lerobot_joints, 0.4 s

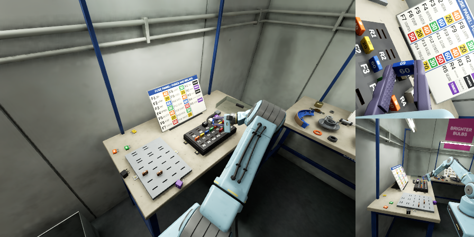R joints 78 61 15 74 28 101 -47, 427 -479 146, 78 58 -23, 44 -25 86, 28. Torso joints 575. Base. Head -38 38. Camera 7 131 712, 61 -49 -62, -62 -78 0
{"j1.pos": 77.9, "j2.pos": 61.5, "j3.pos": 15.1, "j4.pos": 74.2, "j5.pos": 27.8, "j6.pos": 101.3, "j7.pos": -47.1, "grip.pos": 38, "t1.pos": 575.1, "forward.pos": 0.0, "left.pos": 0.0, "turn_left.pos": 0.0, "pan.pos": -38.4, "tilt.pos": 38.4}

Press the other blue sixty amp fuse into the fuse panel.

{"j1.pos": 78.3, "j2.pos": 58.9, "j3.pos": 7.3, "j4.pos": 89.9, "j5.pos": 52.9, "j6.pos": 98.0, "j7.pos": -24.9, "grip.pos": 0, "t1.pos": 575.2, "forward.pos": 0.0, "left.pos": 0.0, "turn_left.pos": 0.0, "pan.pos": -38.4, "tilt.pos": 38.4}
